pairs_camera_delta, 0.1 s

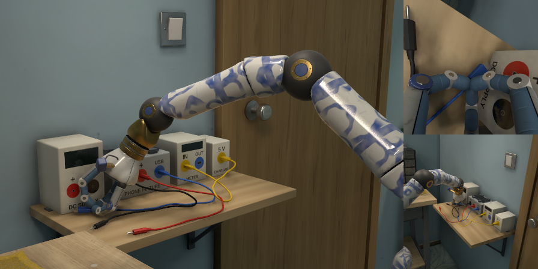R -238 163 1151, -57 82 10, -51 -44 74, 1, tips 0 -9 133, 6 3 131, -7 6 133. Base. Camera 398, 0 -98 -20

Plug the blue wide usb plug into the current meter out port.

position x=+1 y=-6 z=-2 grip=-1 thumb thumb_x=+0 thumb_y=+3 thumb_z=-2 index index_x=-2 index_y=+0 index_z=+0 middle middle_x=+4 middle_y=-4 middle_z=-3 | base forward=+0 left=+0 turn_left=+0.0
